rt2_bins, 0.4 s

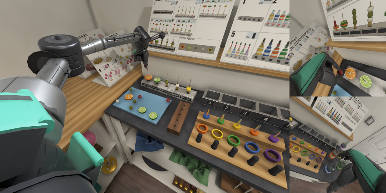R 441 -176 282, 0 0 -100, 100 0 0, 96, tips 15 -12 123, 21 106 124, 4 106 125, -13 107 122, -28 104 102. L 636 532 160, 6 -4 -100, -53 -85 0, 7, tips 15 -30 125, 15 -60 126, 6 -44 69, -10 -41 61, -22 -40 55. Base. Head 41 35. Camera 125 58 515, 53 53 -66, 65 -76 -9

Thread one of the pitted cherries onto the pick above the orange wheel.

0 128 128 128 128 128 128 0 128 128 128 128 128 128 128 128 128 128 128 128 128 128 128 143 131 122 128 128 128 255 129 128 128 128 127 128 128 128 127 128 128 128 128 128 128 128 128 128 128 128
